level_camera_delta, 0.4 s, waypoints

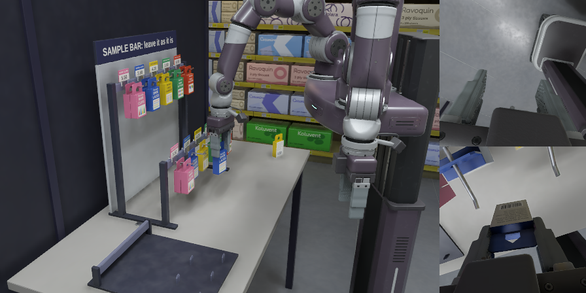R 7 467 1227, 0 100 1, 54 -1 84, 52. L 288 411 761, 0 100 0, 1 0 100, 66. Base. Camera 1480, 0 35 94, 100 -1 0

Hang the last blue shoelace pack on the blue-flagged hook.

R480515480499477501498 L500500500500500500500 B500500500
